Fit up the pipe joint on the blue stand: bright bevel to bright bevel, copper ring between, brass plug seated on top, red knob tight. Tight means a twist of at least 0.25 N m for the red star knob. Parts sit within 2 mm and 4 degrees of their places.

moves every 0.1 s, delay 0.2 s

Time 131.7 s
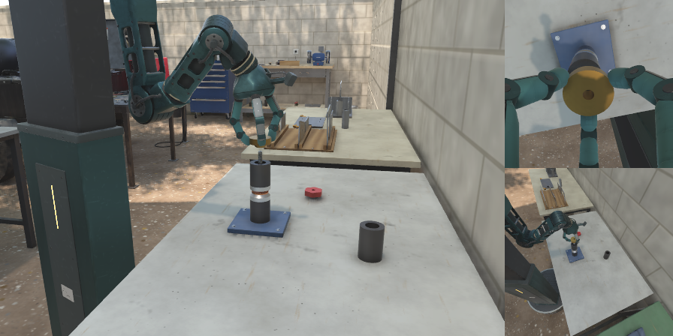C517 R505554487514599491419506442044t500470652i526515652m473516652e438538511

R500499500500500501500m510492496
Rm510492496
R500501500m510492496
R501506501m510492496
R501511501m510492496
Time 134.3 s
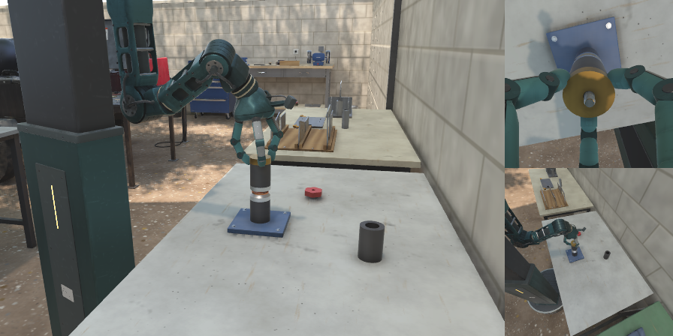C517 R505567487513599491418506442042t500471651i525514651m474515651e433538515

R500500500i471482484m528481484
Ri471482484m528481484
Ri471482484m528481484
Ri471482484m528481484
Rt500515495i482489492m518488492
Rt500503499i497498499m503498499
R500500500t500499500i501500500m499500500
Rt500499500i501501500
Rt500498500i501501500m499501500
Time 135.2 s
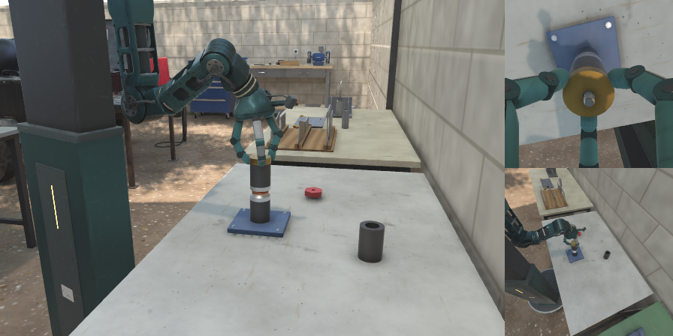C517 R505566487513599492418506442043t500470652i525515652m474515651e433538514

Rt500498500i502501500m499501500
R500496500t500493500i507504500m494504500
R500485500t500493500i507504500m493504501
R503477503501500499500t500496500i504502500m496502501
R509480511502499497500t500499501
R517489521502499495500
R525500532503498492500
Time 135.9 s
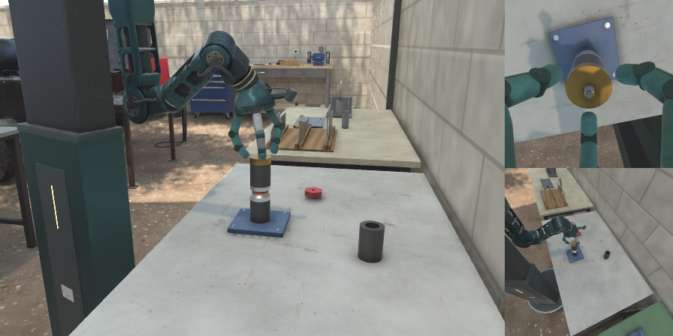C517 R505561488513599492418506443061t500462652i533519652m466520652e435538513

R529511538504498492500
R531520538505498493500
R531526535505499495500
R529530533504499497500
R528533533
